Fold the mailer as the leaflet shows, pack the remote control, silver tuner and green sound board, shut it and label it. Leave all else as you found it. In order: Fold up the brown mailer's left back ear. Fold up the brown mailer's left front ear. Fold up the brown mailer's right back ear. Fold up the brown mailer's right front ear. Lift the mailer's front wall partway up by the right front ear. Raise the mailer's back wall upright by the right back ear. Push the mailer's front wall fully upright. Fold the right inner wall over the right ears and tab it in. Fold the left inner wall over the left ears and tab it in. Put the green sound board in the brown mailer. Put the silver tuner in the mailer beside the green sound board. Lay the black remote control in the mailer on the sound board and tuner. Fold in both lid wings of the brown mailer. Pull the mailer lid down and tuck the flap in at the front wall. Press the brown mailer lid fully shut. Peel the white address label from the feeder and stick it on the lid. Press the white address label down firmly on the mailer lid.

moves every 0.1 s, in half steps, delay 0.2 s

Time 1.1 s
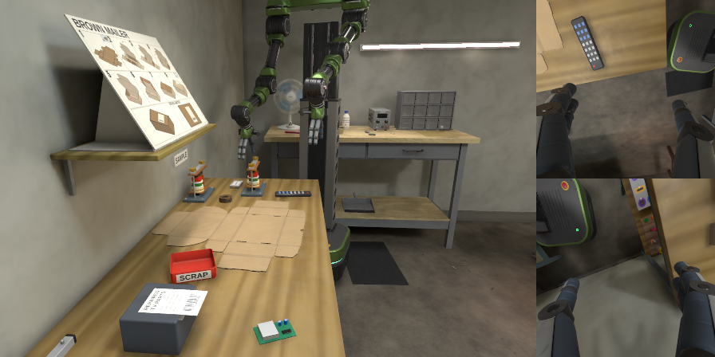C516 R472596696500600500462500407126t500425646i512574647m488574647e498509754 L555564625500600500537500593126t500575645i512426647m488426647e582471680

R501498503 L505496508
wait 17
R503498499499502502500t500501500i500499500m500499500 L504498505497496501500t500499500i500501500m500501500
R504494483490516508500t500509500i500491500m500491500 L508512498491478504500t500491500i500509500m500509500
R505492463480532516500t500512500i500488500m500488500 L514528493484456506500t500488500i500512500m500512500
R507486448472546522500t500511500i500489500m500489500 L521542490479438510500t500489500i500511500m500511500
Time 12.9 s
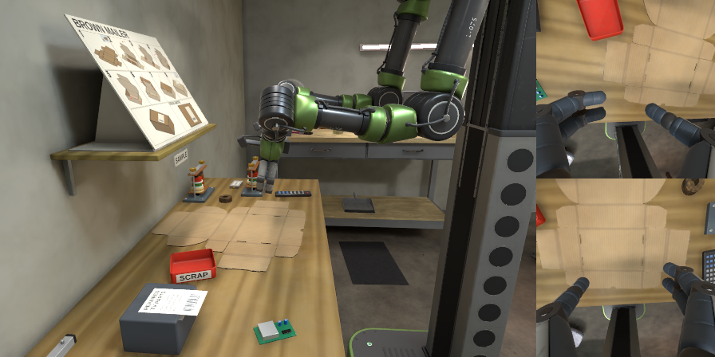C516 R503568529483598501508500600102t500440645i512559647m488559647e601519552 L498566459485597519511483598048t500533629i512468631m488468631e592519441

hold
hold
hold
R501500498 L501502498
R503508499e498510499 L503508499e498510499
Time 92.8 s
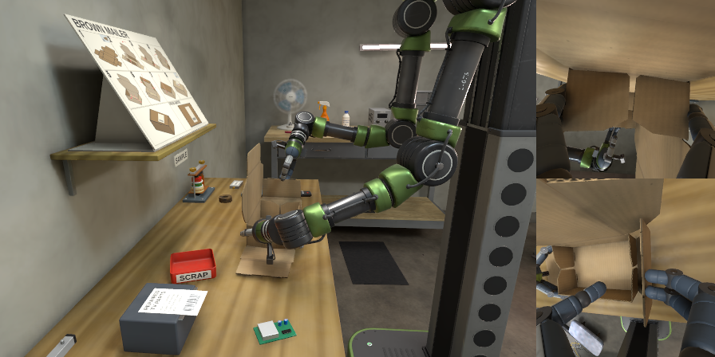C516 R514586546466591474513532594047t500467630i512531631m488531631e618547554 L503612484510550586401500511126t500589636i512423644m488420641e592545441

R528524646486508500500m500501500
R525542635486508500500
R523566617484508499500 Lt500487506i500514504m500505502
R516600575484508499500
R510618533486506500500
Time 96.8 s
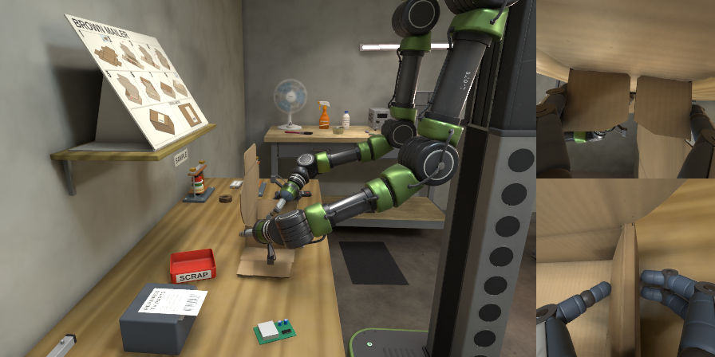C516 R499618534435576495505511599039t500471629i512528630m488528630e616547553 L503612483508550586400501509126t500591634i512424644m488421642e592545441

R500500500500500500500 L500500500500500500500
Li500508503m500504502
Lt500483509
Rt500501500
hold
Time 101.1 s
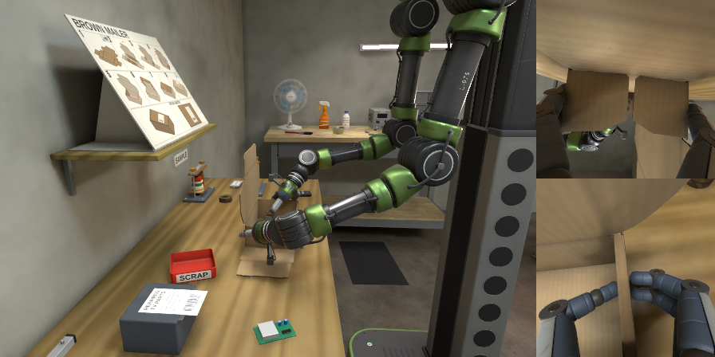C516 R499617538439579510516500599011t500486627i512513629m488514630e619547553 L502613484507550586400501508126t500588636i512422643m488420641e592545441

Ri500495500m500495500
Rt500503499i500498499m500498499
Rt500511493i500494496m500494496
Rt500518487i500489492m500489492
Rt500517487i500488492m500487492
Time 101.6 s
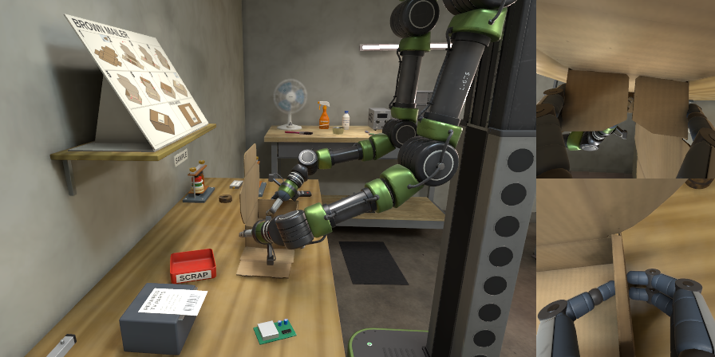C516 R499617538439579510516500599007t500485629i512509630m488509630e618547553 L502612484507550586400501508126t500588636i512422643m488419641e592545441

Rt500515490i500487493m500487493
hold
R502496501 Lm500510504
hold
R502498504
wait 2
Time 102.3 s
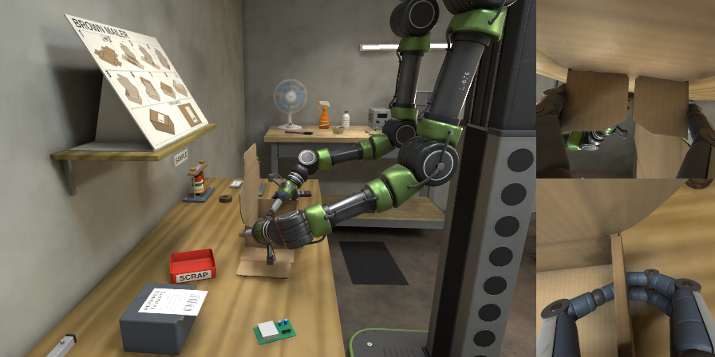C516 R499617538439579511516499599003t500488627i512508629m488508629e618547553 L502612484507550586400501508126t500588637i512422643m488420641e592545441

hold
R503506499 Lt500489505i500508503m500507503
R503512499t500512493i500490495m500490495 Lt500496502i500503501m500503501
R502518501500500500500t500509496i500493497m500493497 Lt500501500i500499500m500499500
R502524501t500506497i500495497m500495497 Lt500501499i500499499m500499499
R502530501t500505498i500496498m500496498
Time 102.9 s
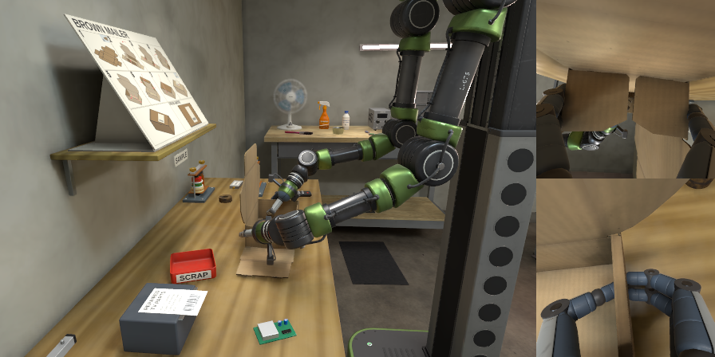C516 R499617539439578511516499599003t500487627i512508629m488508629e618547553 L502612484507550586400500508126t500590636i512422643m488420641e592545441

R504534500501502498500i500497499
R504534500504502498500t500503500m500497500 Lt500498501
R504530500506504499500i500497500 Lt500497502m500501501
R504528500506504499500t500502500m500497500 Lm500502501
R503526502507506500500i500498500 Lt500496503
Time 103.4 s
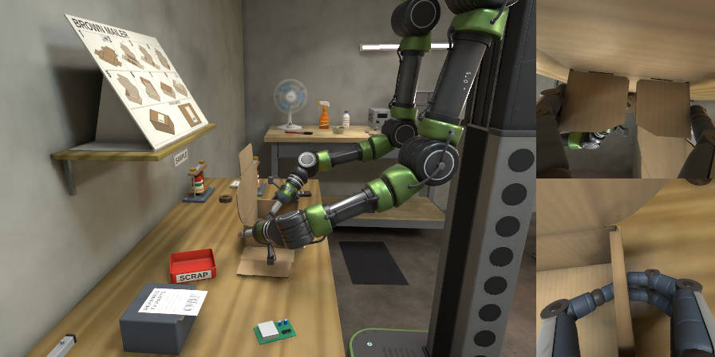C516 R499619539440579513518498598005t500487627i512509629m488509629e617547553 L503612483507550586400501508126t500592634i512421642m488417639e592545441

Rm500498499 Lm500503502
Lt500496503
Lt500495503
Li500500501
Lm500503502
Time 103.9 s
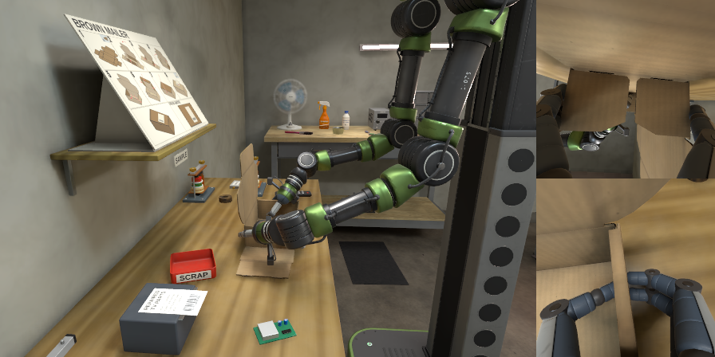C516 R499620539442580515519496598005t500486627i512509630m488509630e616547553 L502612483507550586400501508126t500591635i512421642m488417640e592545441

Lt500495503i500501501m500504502
R500518500t500501500i500499500m500499500 Lt500507496i500486491m500491495
R497510501t500500499i500499500m500499500 Lt500511493i500476484m500481489
R491500499t500498500i500502500m500502500 Lt500512492i500478486m500478487
R489492498t500497500i500503500m500503500 Lt500508494i500488492m500487491
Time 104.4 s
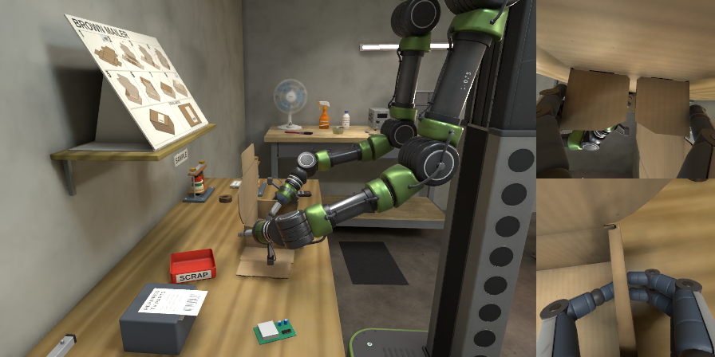C516 R499620539442580515519496598006t500486628i512509630m488509630e616547553 L502612483508550586400501508126t500596632i512409636m488410636e592545441

R498476496502500501500t500496500i500505500m500504500 L498488485t500503497i500497498m500497497
R518454495497496493500t500492500i500510500m500510500 L496466457
R538434493494494484500t500493501 L496446429
R551424495491494480500t500497502i500507501m500507501 L496434414
R554424494492492476500 L495442426t500501499m500495495
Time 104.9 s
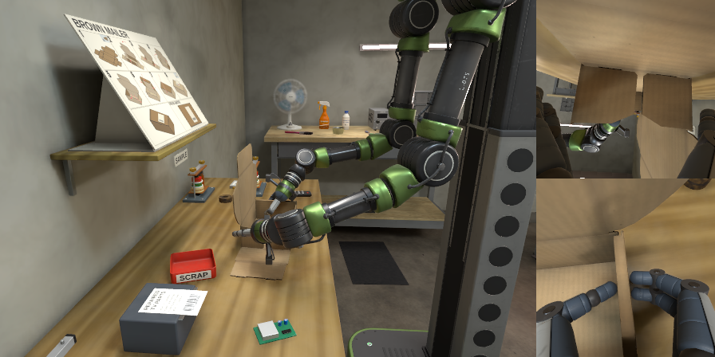C516 R500614538445582514518496598022t500478628i512517630m488518630e618547553 L501609478508550586400501508126t500602628i512397628m488401633e593545441

R552424493490492475500 L497464453
R543438496492494479500i500501500m500501500 L498484480
R527460498494496487500
hold
hold
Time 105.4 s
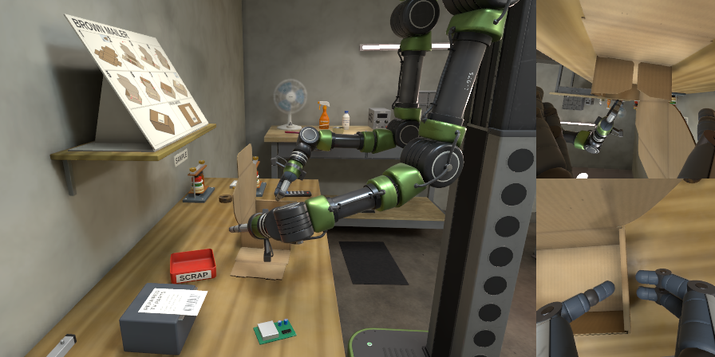C516 R509600536457590506513499599025t500478630i512521631m488521631e622547553 L500601469508550586400501508126t500602628i512397628m488401632e593545439

hold
hold
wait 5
Lt500501500i500502501m500497496
Lt500494506i500508507m500502501
Lt500483513i500518513m500514509
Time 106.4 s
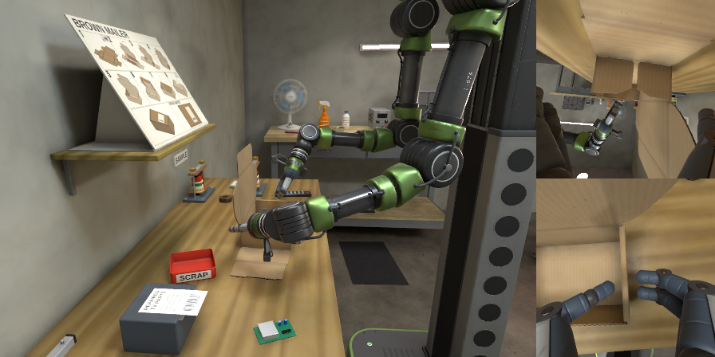C516 R510600536458590505512500599026t500478630i512521631m488521631e622547553 L500601469508550586400501508126t500602627i512398629m488401632e593545439

Lt500476516i500524515m500517511
Lt500479512i500522512m500515508
Lt500487507m500507503
Li500506503m500501499
hold
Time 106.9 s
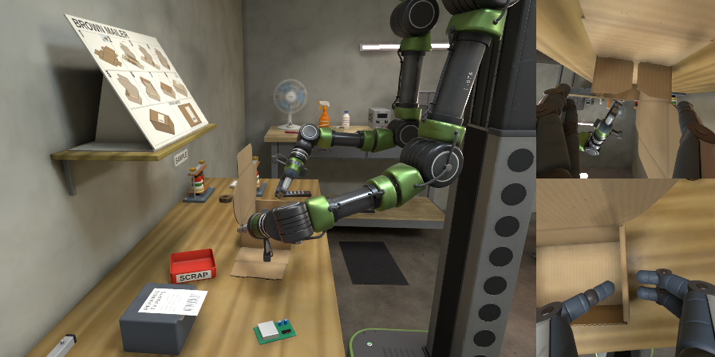C516 R510600536458590505512500599026t500478630i512521631m488521631e622547553 L500601469508550586400501508126t500577644i512424645m488425648e593545439

Lm500495497
R498498492497512493500 L506502499495506504500t500491500i500510500m500508498
R495496475491530485500 L512506493488516511500t500488500i500513500m500511498
R488492459486548477500 L515510488481526519500t500489500i500512500
R487490449482560472500 L514514485476532523500t500490499i500511499m500505497
R487492446482564469500 L512518481475536524500t500489500i500512500m500508499
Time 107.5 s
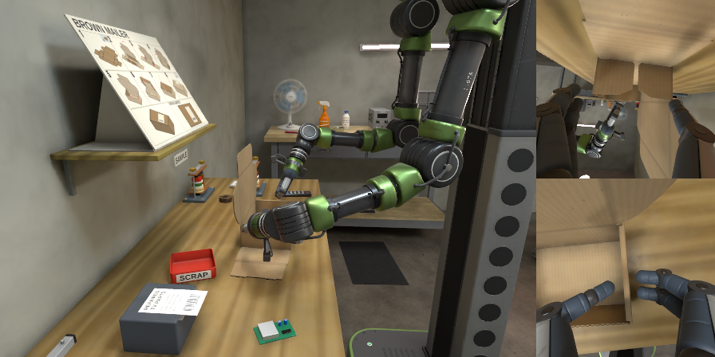C516 R509600534463593507521501598026t500478630i512521631m488521631e619547553 L501602468510553584401498513112t500566646i512436647m488437649e593545439

R487494446482564469500 L509518482477536525500t500489500i500512500m500511500
R488502448482564469500 L506516480478536524500t500489500i500513499m500512500
R489510450482564469500 L506514480478536524500t500489498i500512494m500511500
R491524459484558473500 L504514479478536524500t500489494i500513489m500511495
R494534468487546480500 L502512478479538525500t500488489i500512486m500512491
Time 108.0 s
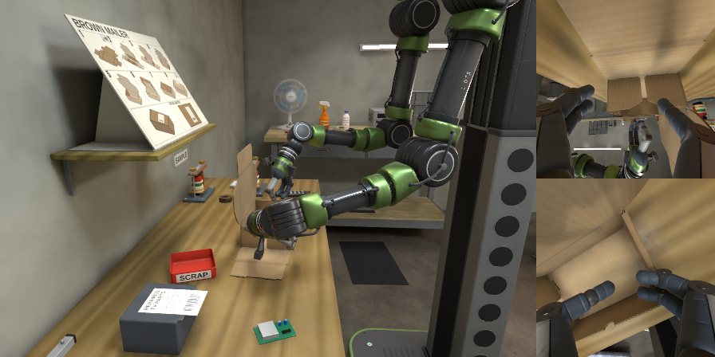C516 R507599524487599506562503578026t500478630i512521631m488521631e609546551 L503606464518569570409486538081t500550646i512454646m488450647e589544438

R498544480490530486500 L500510478481538526500t500488486i500504494m500513485
R500550488495516492500 L498508477482538524500t500495493i500503494m500504493
R502552497 L498508477484538525500t500496494m500503493
R503554499500502500500 L495506478484538525500t500499500i500502499m500500501
R502554501 L493506477484538525500t500494498i500504499m500504499
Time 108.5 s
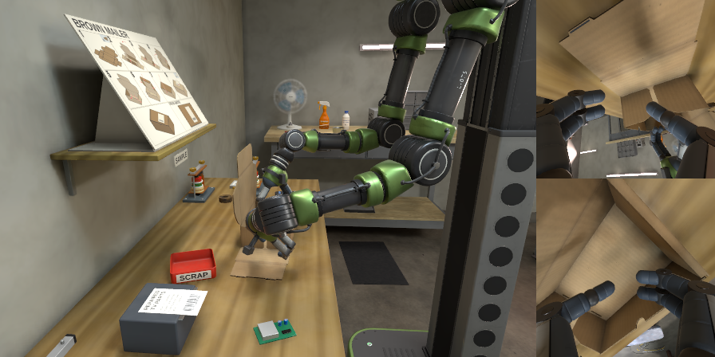C516 R506608518500600501580499559026t500478630i512521631m488521631e603545549 L503609459522581554426478563051t500535633i512467633m488466634e585543437

R502554501 L491502477486538526500t500499500i500501500m500501500
R502550501 L491500477487540525500t500496498i500503498m500504498
R502546501 L491500477487540525500t500502498i500498499m500500497
R502540501 L490498479489540524500
R502536501 L489496481489540524500
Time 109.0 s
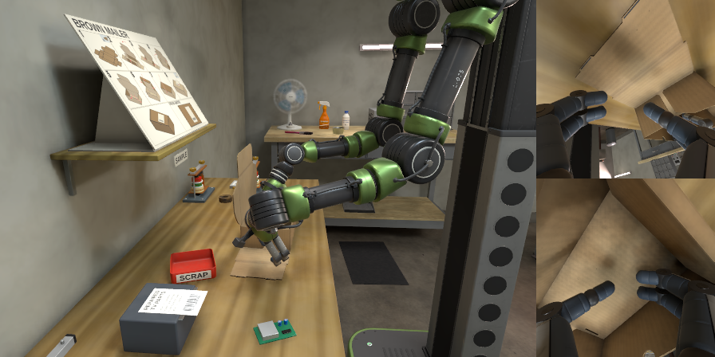C516 R506619518500600501581499559026t500478630i512521631m488521631e602545549 L501610454519590540450474583044t500530630i512470630m488469633e580542436

R502528501 L487494482491540525500t500501500
Rt500498501 L487494482491542525500
Rt500497502 L484494485494542525500
Rm500500501 L481492485495542523500
Rt500496503 L481492488497542524500
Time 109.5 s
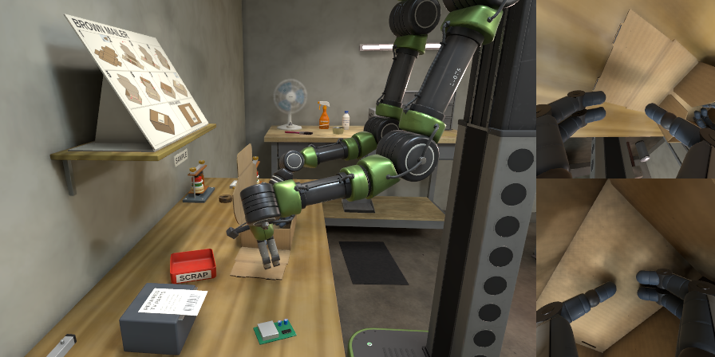C516 R505623518499600500581501559024t500480627i512521630m488521630e601545548 L499610449512595529481474595048t500533629i512468630m488468631e576540435

Rt500496504i500500502m500500502 L481488488498542522500
Rt500495504 L487500491498536518500
Rt500495505i500501502 L492520495498522511500
L497540498
Rt500494505m500501502 L500552500
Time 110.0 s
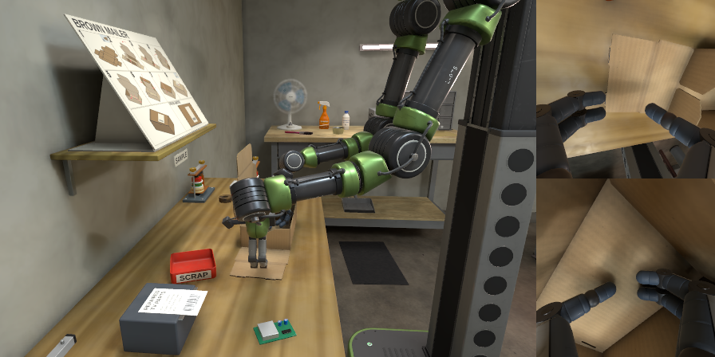C516 R505622518499600500581501559024t500480627i512521630m488521630e601545548 L495609447504597524513475596048t500533629i512468630m488468631e571538434

Ri500501502 L500546500
Rt500493505
Rt500492505 L502512501
Rt500492506
Rt500491506m500501503
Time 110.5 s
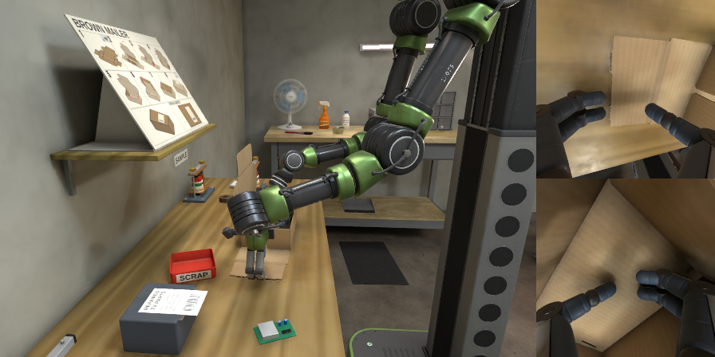C516 R505622518499600500581501559024t500480628i512521630m488521630e601545548 L495617446504597524515476596048t500533629i512468630m488468631e568536434

Rm500501502
Rm500501502
Rt500490506
Ri500502502 L497500501
Rt500489506i500502501
Rm500502502
Ri500503501
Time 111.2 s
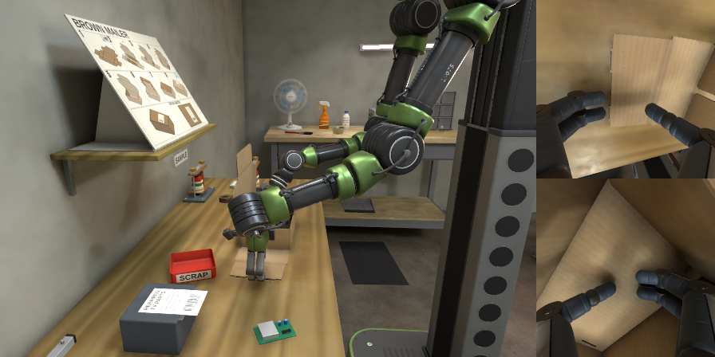C516 R505622518498600500581501559024t500480629i512520631m488520631e601545548 L495617446504597524515476596048t500533629i512468630m488468631e568536434

Rt500488506
hold
Rm500503502
Rt500487506
R510522504
hold
Rt500487506
R508522503t500487506m500504501
hold
Rt500486507i500503501
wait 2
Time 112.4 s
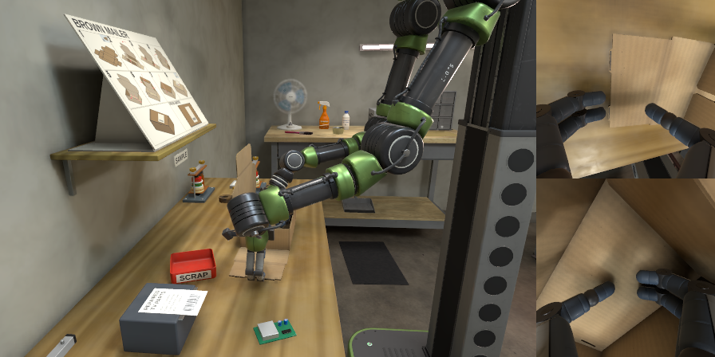C516 R505622518498600499581502559026t500478629i512521631m488522631e601545549 L494617446504597524515476596048t500533629i512468630m488468631e568536434

L497516505
L495528508
Ri500501500 L495528508500502500500
hold
Rm500501501 L500506507
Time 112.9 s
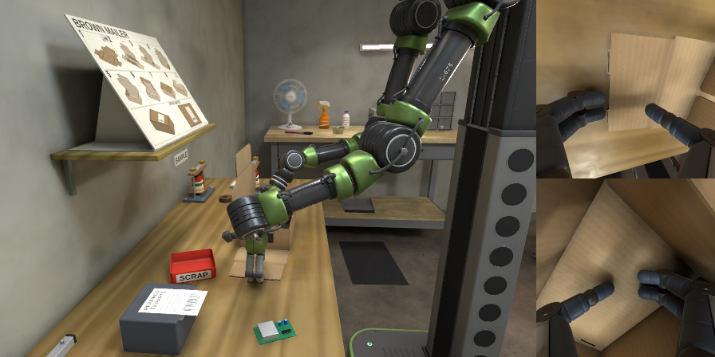C516 R505622518498600499581502559028t500477630i512523631m488522631e601545549 L494621447504597524515476596048t500533629i512468630m488468631e565535433

Rt500488506i500499500 L502504511
L504502517i500500501
Ri500498500m500501501 L504502517
L503502514
Rm500500501
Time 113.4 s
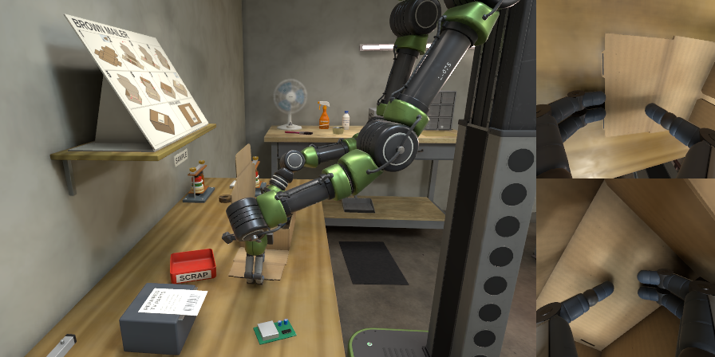C516 R505622518498600499581502559028t500477630i512522631m488522631e601545549 L494621449504597523516476596048t500533629i512467630m488467630e565535434

Rt500489506 L503498507
L503494507i500503500m500503500
Li500504500
L502496504m500504500
L502498504i500505499m500505499
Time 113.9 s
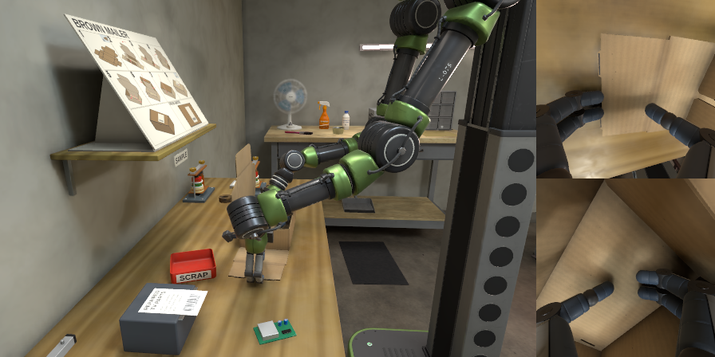C516 R505622518498600499581502559027t500477630i512521631m488522631e601545549 L494620449504597523516476596050t500533629i512465631m488465631e566535435

Rm500499501 Li500506499m500506499
Rt500490507 Li500506499
Rt500490506m500499500 Li500507499m500506499
L503496507m500507498
L503488507i500507498
R510524504 L504480509i500507498m500507498
L504474512i500508498
L504468517m500507498
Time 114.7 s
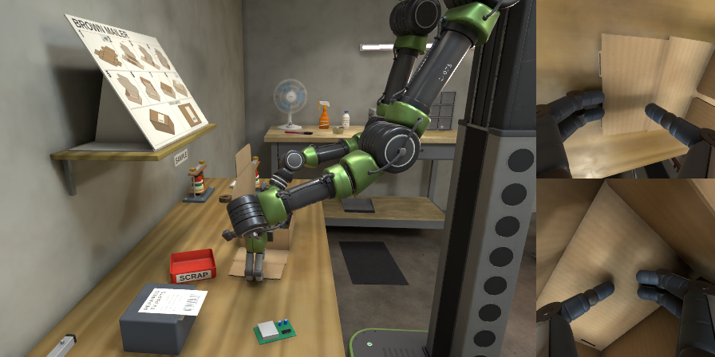C516 R505622518498600499581502559026t500478630i512521631m488521631e601545549 L494619449504597524516476596049t500533629i512466631m488467631e567536435

L505464522i500508498
L506462528m500507498
L507460533i500508498m500507498
L507462540
L509466546m500507499
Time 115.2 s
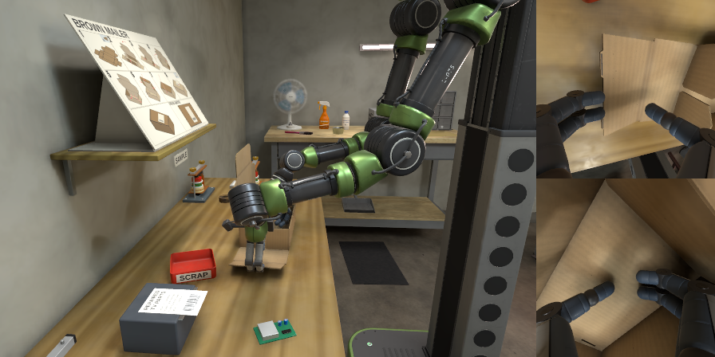C516 R504622518497600499581503559026t500478630i512521631m488521631e601545549 L494612451504597523516477596048t500533629i512467630m488468630e571538436

L509474541i500507499
L507488530
Li500503501m500503501
Rt500490506 Lm500500502
Li500500502m500499502
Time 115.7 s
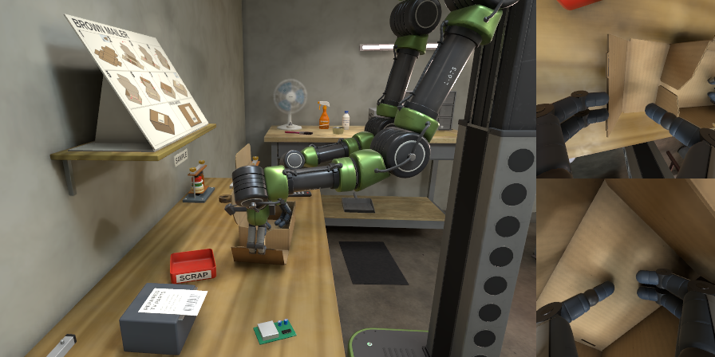C516 R505622518497600499581503559026t500477630i512521631m488521631e601545549 L495605458504597523516477596042t500533629i512473628m488473628e574539439

Li500498502m500497503
Li500497502m500496503
Rm500500499 Li500497502m500496503
L500514486i500497502m500496502
L493530451i500498502m500497502
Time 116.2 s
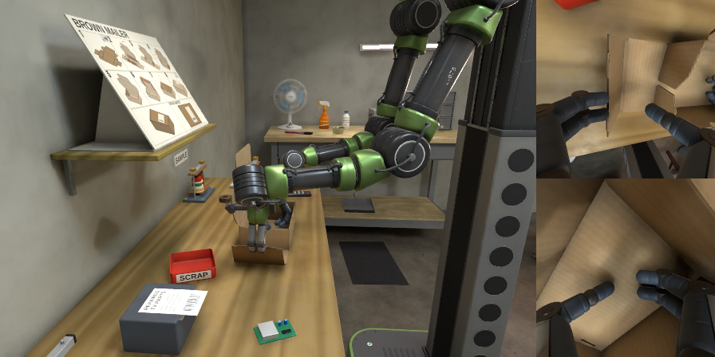C516 R505622518497600499581503559026t500478630i512521631m488521631e601545549 L495605458504597523516476596045t500533629i512471630m488471630e574539439

L491554428
Rm500500501 L492578435m500499501
L496578462i500500499m500500499
L502560494m500501499
L504534519
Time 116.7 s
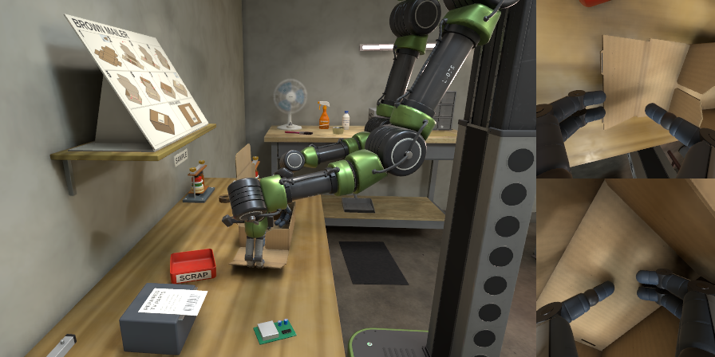C516 R504622518497600499581503559026t500478630i512521631m488521630e601545549 L494614448504597524516475596048t500533629i512468632m488467632e567536434

L505512537
L507494545
Rt500490505 L506468539
L505446534501500503500
L506432532501500506500
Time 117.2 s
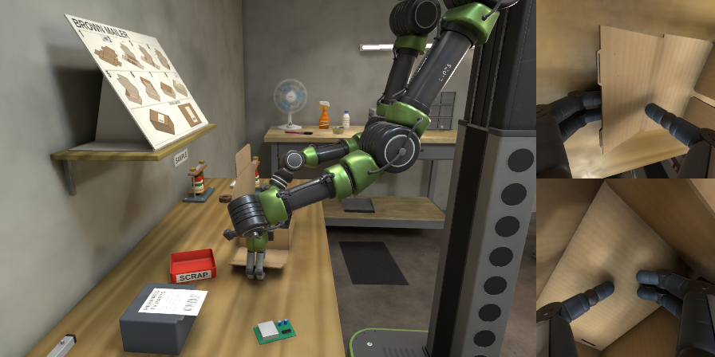C516 R504622518497600499581503559026t500477630i512521631m488521631e601545549 L495619453504597524516476596048t500533629i512468631m488468631e568537436

L509424539502500511500
L510418551504500517500
Rm500501500 L513416565503500521500
Rt500491506 L514418582505500525500i500501500
L519428597504500527500
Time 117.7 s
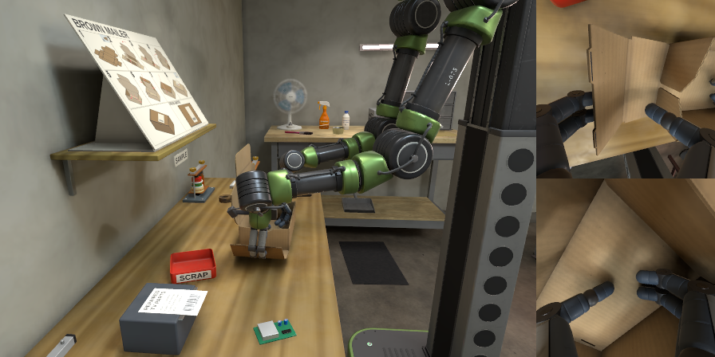C516 R504622518498600499581503559026t500477629i512521631m488521631e601545549 L496605461498597525517476596048t500533629i512467631m488468631e580542440

L520442610504500527500
L522458618505500525500i500502499
L521478620504500519500
L513484584506498513500i500501500
L499476509510496506500
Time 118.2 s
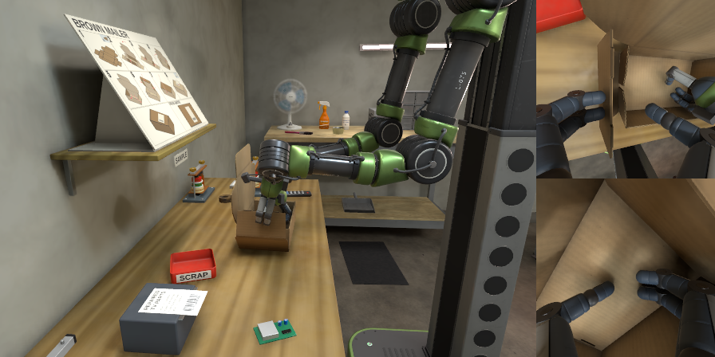C516 R504622518497600499581503559026t500477629i512521631m488521631e601545549 L499592482480594527522477595048t500533629i512468630m488467631e593545445

L485466431513494501500i500499500m500502499
L476468378515492498500
Rt500492506 L474482358517492496500
L475500353517492496500
L478514353515494495500
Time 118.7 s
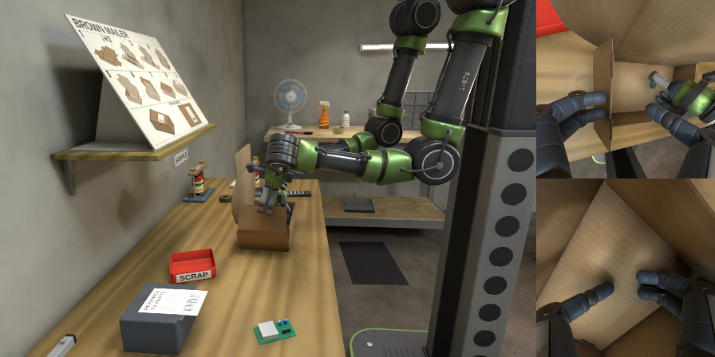C516 R504622518497600499581503559027t500477629i512521631m488522631e601545549 L498587477476591533519471594047t500533629i512468630m488468630e593545442

L480520352515494495500m500500501
L481530359515492495500
L483550371515492495500
L487580401514492497500
L494612446514492497500
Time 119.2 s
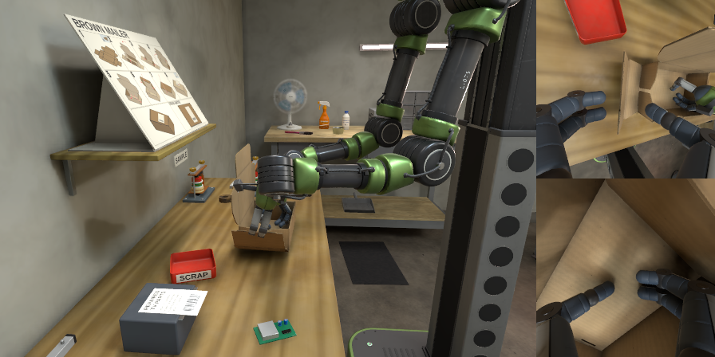C516 R504622518497600499581503559026t500478630i512521631m488522631e601545549 L493590448477587543513459590047t500533629i512468630m488469631e584543434

L501614484511492498500
L503580502
L504538505501498498500
Rt500490506
hold
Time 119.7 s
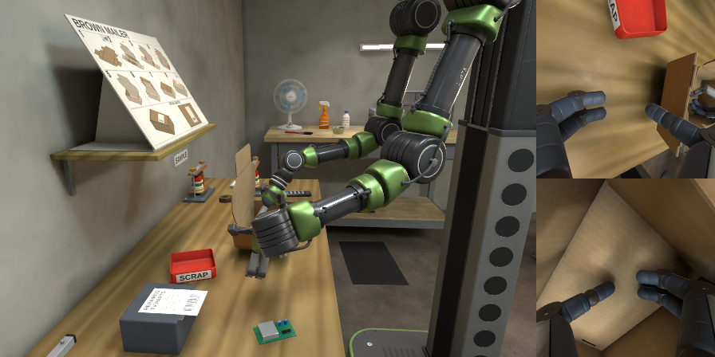C516 R504622518497600499581503559026t500478630i512521631m488522631e601545549 L492609438476584549508451587047t500533629i512468630m488469631e577540428

hold
L508516536500500504500
L514526568500500507500
L517516592499504509500
Rt500490505 L515490592500508507500
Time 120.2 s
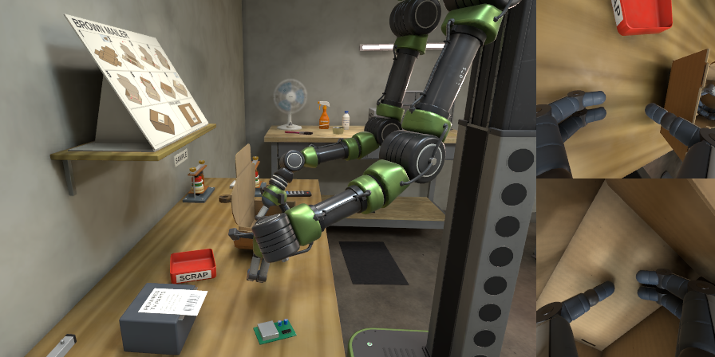C516 R504622518497600499581503559026t500478630i512521631m488522631e601545549 L493610441476584549509452587047t500533629i512468630m488469631e579541430

L512464593504516505500
L508452595508522503500
L508456602513526501500
L508468610514528500500
L512482612515524498500
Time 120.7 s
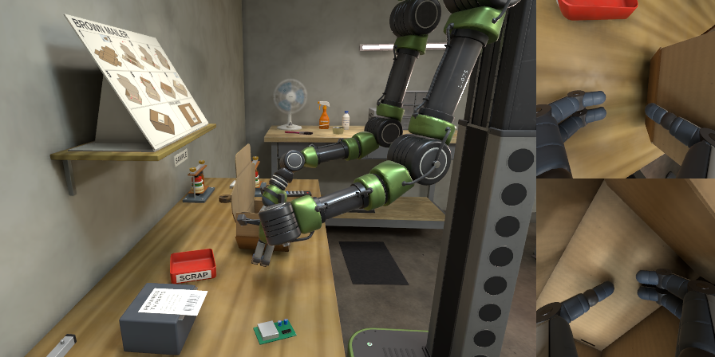C516 R505622518497600499581503559027t500477629i512521631m488521631e601545549 L495607460477582553519450585047t500533629i512468630m488469631e584543437

Rt500491506m500499500 L511496609513520499500
L513512591506512499500
Rt500492506 L510524570496504502500t500502501
L505528548475492513500t500503501
L498526529459484526500t500501501
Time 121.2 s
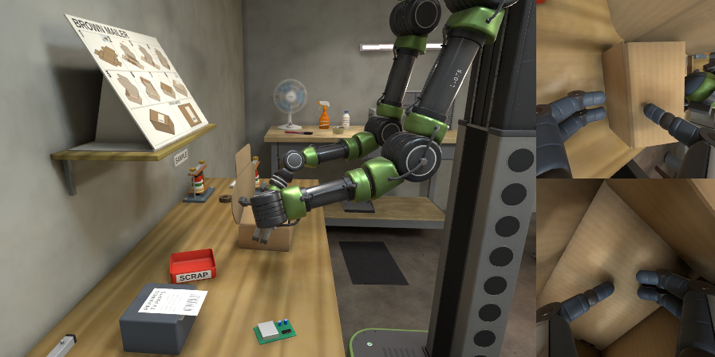C516 R504622518497600499581503559026t500477629i512521631m488521631e601545549 L498604481486577562530444577045t500531629i512468630m488469631e581542441

Rt500491506 L483528515460480541500i500502501m500501500
Rm500501500 L470536509470482550500t500500501i500500501m500499500
L460546507484486554500t500496499i500503499m500503499
L456550505491490551500
L465546503494494539500
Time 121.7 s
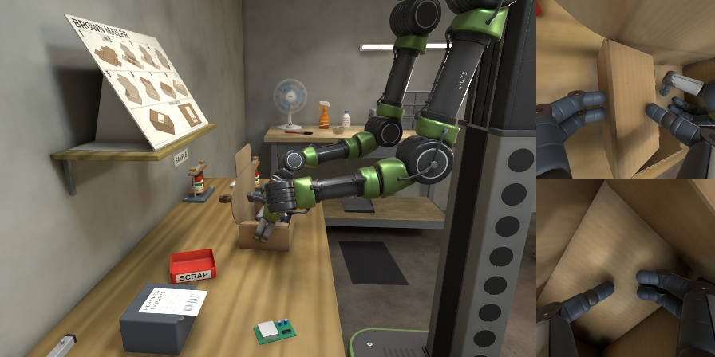C516 R504622518497600499581503559026t500477630i512521631m488521631e601545549 L495610486463583542531468590048t500533630i512468631m488468631e593545444

L475536503494494527500t500497499i500503500m500503500
L482528503496496517500t500497499i500504500m500503500
L486524503497494512500t500496499m500504499
L491522504493492507500i500504500
Rt500492505 L491524506488490507500t500495499i500504500m500504499
